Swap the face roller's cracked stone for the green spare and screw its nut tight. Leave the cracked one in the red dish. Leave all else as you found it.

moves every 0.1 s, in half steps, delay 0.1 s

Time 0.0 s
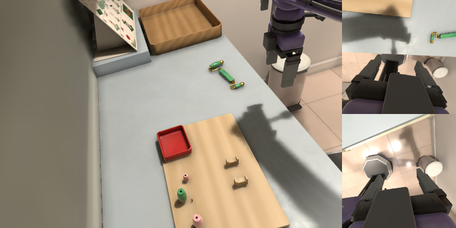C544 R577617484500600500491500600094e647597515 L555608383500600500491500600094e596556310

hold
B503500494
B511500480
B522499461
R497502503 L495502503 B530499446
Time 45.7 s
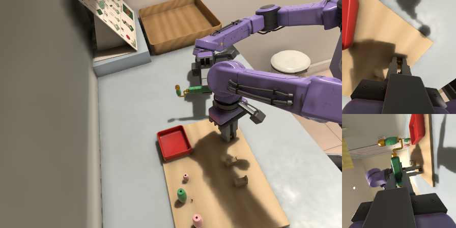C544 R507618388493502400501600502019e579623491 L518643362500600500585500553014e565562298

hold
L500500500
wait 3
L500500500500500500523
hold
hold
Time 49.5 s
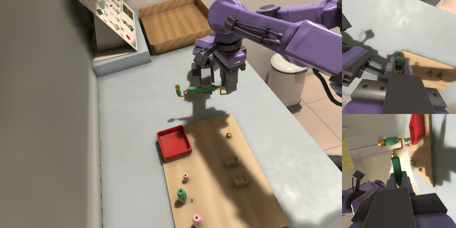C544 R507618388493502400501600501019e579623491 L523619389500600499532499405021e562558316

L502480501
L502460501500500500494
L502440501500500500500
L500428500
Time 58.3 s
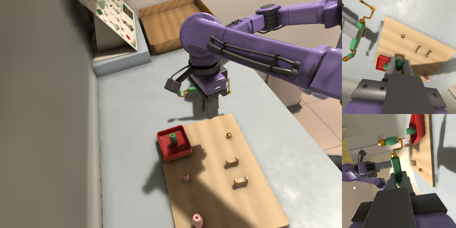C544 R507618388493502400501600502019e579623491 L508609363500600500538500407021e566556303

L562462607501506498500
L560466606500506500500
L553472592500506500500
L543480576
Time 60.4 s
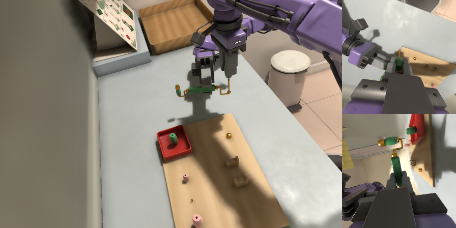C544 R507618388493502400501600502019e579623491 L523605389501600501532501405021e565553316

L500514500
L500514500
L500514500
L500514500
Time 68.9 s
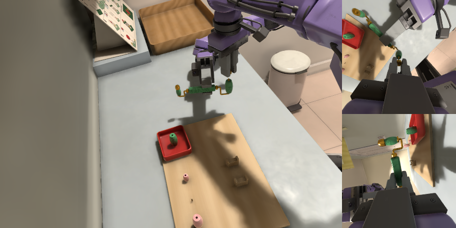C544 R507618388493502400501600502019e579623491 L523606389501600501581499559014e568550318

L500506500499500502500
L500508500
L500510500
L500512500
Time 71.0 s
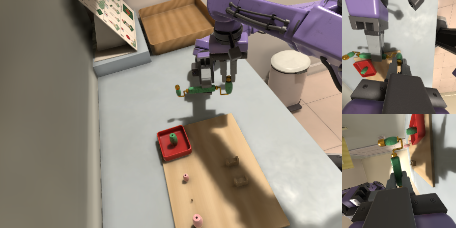C544 R507618388493502400500600502019e579623491 L523612389500600500593500462014e564554316

R500498500500500500500 L501502498499646502500e496504499
L501500498499646502500
L501500498497648500500
L500502500497648500500
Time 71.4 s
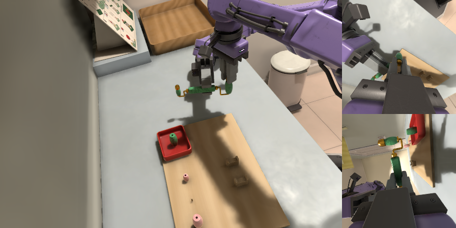C544 R507618388493501400500600501019e579623491 L523612389499600500534500406014e563555315

L500502500498646499500
L500502500500646500500
L501500498499646502500
L501502498499646502500
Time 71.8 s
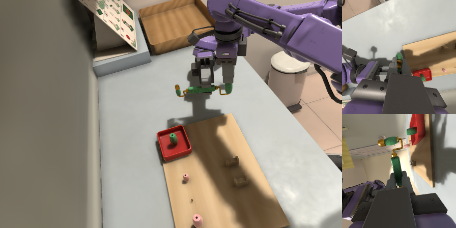C544 R506618388493501400500600501019e579623491 L523612389500600500453500412014e562557314

L501502498499646502500
L500502500499646502500
L500500500499646502500
L500500500499648502500
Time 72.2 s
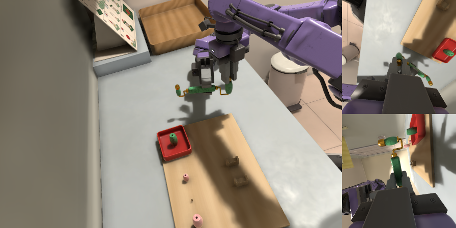C544 R507618388493501400499600501019e579623491 L523612389499600501403499475014e561558314

L500500500499648502500
L500502500497646500500
L500502500497646500500
L500502500499646502500
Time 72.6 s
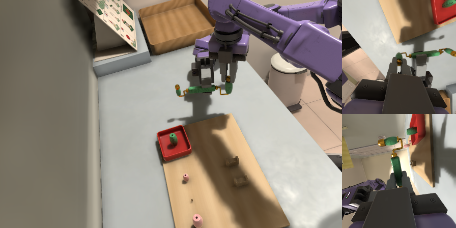C544 R507618388493502400499600502019e579623491 L523612389499600501417499555014e560559313

L500500500500646500500
L500500500500646500500
L500500500500640500500
L502502501499602502500
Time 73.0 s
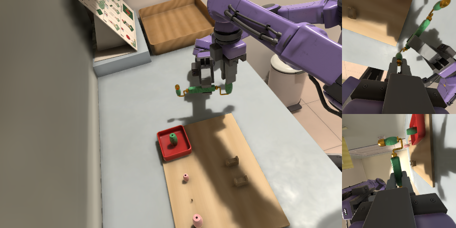C544 R507618388493502400500600502019e579623491 L523612389500600501484499599014e559560313

hold
hold
hold
hold
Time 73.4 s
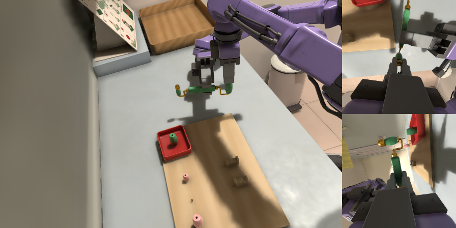C544 R507618388493502400500600502019e579623491 L523612389500600501509499600014e559560313

hold
L500500500500454500512
L500500500501408498500e506492502
R501500498 L500500500501370498500
L500498500500358500500
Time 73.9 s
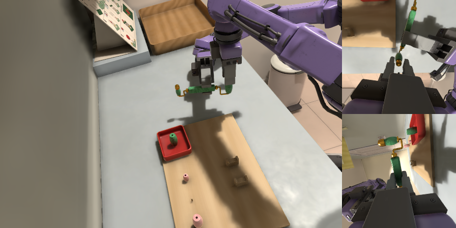C544 R506618388493502400500600502019e579623491 L523612389500600501479499598026e560560313

L500498500500354500500
L501498498500354500500
L501500498500354500500
L501500498500354500500
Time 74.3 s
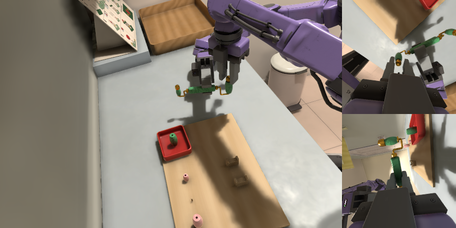C544 R507618388493502400500600502019e579623491 L523612389499600500414499551026e560559314

L500500500500354500500
L500498500500354500500
L500500500500354500500
L500500500502354501500
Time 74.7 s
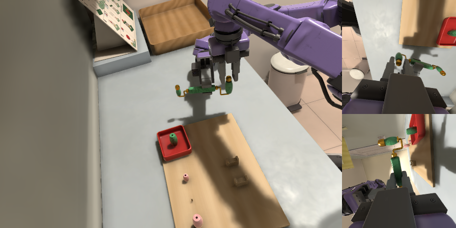C544 R507618388493502400500600502019e579623491 L523612389500600500404499471026e561558315

L500500500502352501500
L500498500500352500500
L501498498500354500500
L500498500500354500500e509488505
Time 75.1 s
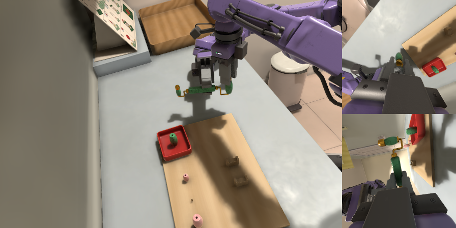C544 R507618388493502400500600502019e579623491 L523612389500600500458500409026e562557315

L500500500500354500500
L502500501500354500500
L503500500500354500500
L500498500500354500500
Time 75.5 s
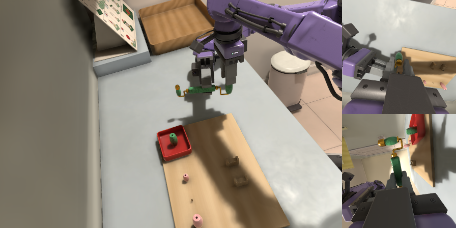C544 R507618388493502400500600502019e579623491 L523612389500600500539500408026e563555316

L500500500501354498500
L500500500500354500500
L500500500500354500500
L501498498500352500500e515486507
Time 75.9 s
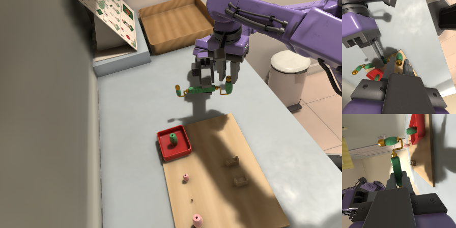C544 R507618388493502400500600502019e579623491 L523612389500600500594500467026e564554316

L501498498500352500500
L502500501500360500500
L502500501500400500500
L500500500
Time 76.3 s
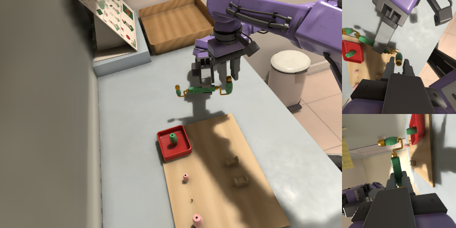C544 R507618388493502400500600502019e579623491 L523612389500600500589500546026e566552318

hold
hold
hold
hold
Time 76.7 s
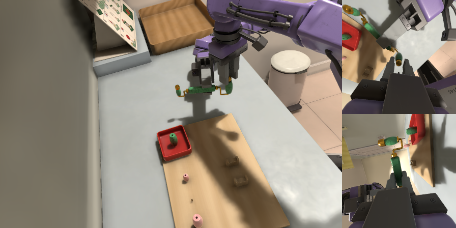C544 R507618388493502400500600502019e579623491 L523612389500600500581500559026e566552318

L500500500500546500474
L500500500500592500500
L500500500500630500500
L500500500500642500500
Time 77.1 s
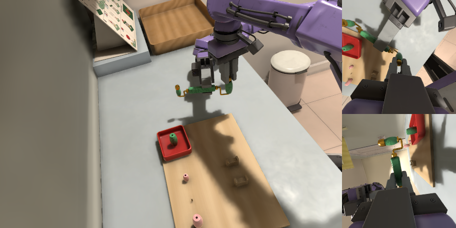C544 R507618388493502400500600502019e579623491 L523612389500600500597500523014e565553317

L500500500500646500500
L500500500500646500500
L500500500500646500500
L500500500500646500500
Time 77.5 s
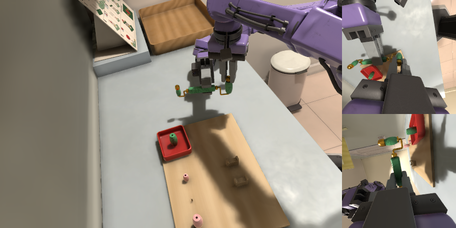C544 R506618388493501400501600501019e579623491 L523612389500600500583500444014e563555316

L501500498500646500500
L500500500499646502500
L500500500499646502500
L500500500499646502500
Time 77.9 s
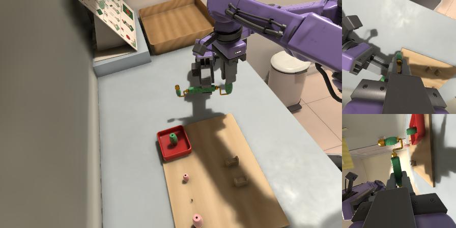C544 R507618388493501400500600501019e579623491 L523612389500600500514500401014e562557315

L500500500499646502500
L500500500499646502500
L500500500499648502500
L500500500499648502500e498500499
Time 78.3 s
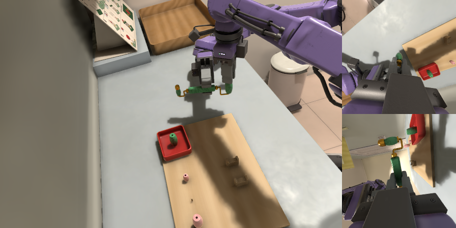C544 R507618388493501400500600501019e579623491 L523612389499600500436500423014e561558314

L500500500499648502500
L500500500499646502500
L500500500499646502500
L500500500500646500500
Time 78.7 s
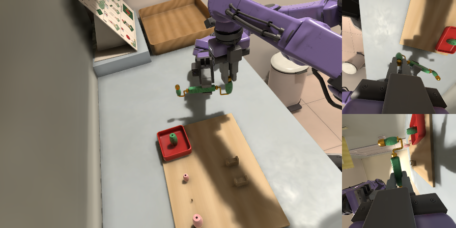C544 R507618388493501400500600501019e579623491 L523612389499600500400499496014e561558314

L500500500500646500500
L500500500500646500500
L500498500499646502500
L500500500499646502500
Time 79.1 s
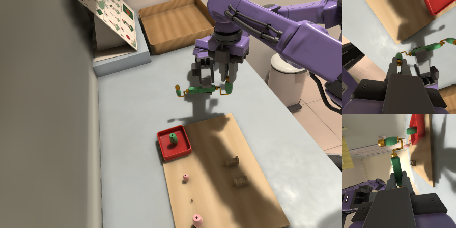C544 R507618388493501400500600501019e579623491 L523612389500600501430499571014e560559313

L500500500499646502500
L500500500500640500500
L500500500500600500500
L500500500500556500500
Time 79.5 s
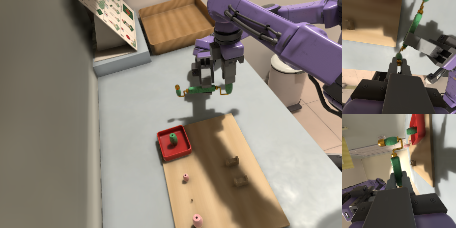C544 R507618388493501400500600501019e579623491 L523612389500600501500499600014e559560313

hold
hold
hold
hold
L500498500500454500512
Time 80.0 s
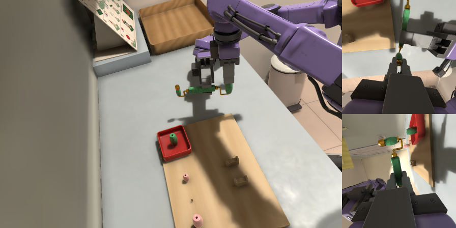C544 R507618388493501400500600501019e579623491 L523612389500600501509499600014e559560313

L500498500500406500500
L500498500500370500500
L502500501500358500500
L502500501500356500500e507490504
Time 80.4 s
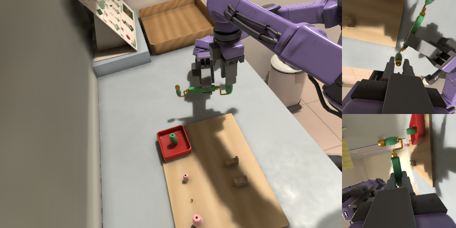C544 R507618388493502400500600502019e579623491 L522612389500600501460499592026e559560313

L502500501500354500500
L500500500500354500500
L501500498500352500500
L501500498500352500500
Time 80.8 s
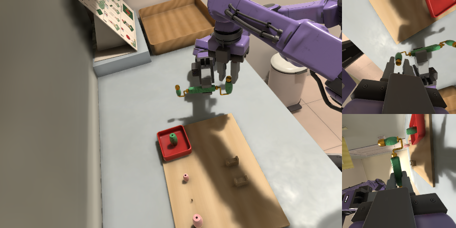C544 R507618388493502400500600502019e579623491 L523612389499600500405499532026e560559314

L501498498500354500500
L500498500500354500500
L500498500500354500500
L500500500500354500500
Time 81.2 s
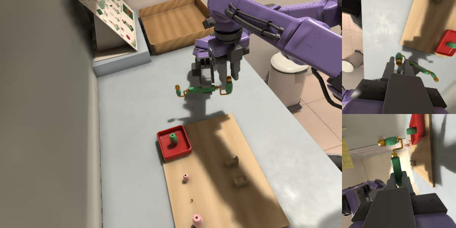C544 R507618388493502400500600502019e579623491 L523612389500600500413499451026e561558315

L500500500500354500500
L500500500502354501500
L500500500502354501500e510490503
L501500498500354500500
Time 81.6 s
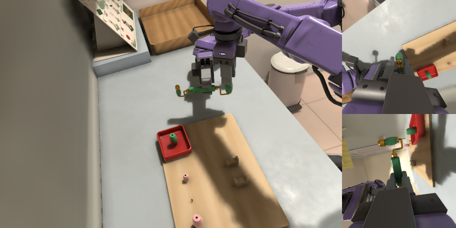C544 R507618388493502400500600502019e579623491 L523612389500600500477500403026e562557315

L501498498500354500500
L500498500500352500500
L502498501500352500500
L500500500501354498500
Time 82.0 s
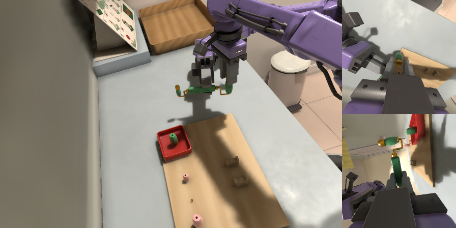C544 R507618388493502400500600502019e579623491 L523612389500600500557500418026e563555316

L500500500501354498500
L500500500500354500500
L500500500500354500500
L500500500500354500500
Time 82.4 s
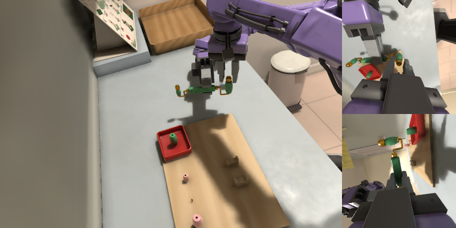C544 R507618388493502400500600502019e579623491 L523612389500600500599500488026e564554316

L502500501501362498500e513484506
L503500500500400500500
L501498498500444500500
hold
